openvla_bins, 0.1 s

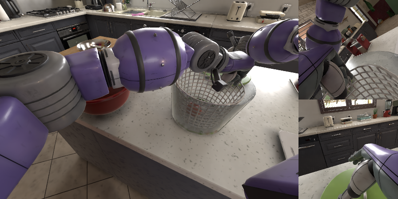R 414 -235 695, -21 10 97, 87 -43 24, 96, tips 15 -12 123, 21 106 124, 4 106 125, -13 107 122. L 275 -54 409, 40 45 80, -86 48 16, 0, tips 21 -44 80, 17 -50 125, 6 -44 74, -10 -40 66. Camera 390, 0 -73 -68

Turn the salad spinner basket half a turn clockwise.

128 128 128 128 128 128 255 128 128 128 128 128 128 128 128 128 128 128 128 127 134 122 127 135 135 0 128 128 128 128 128 128 128 128 128 128 128 128
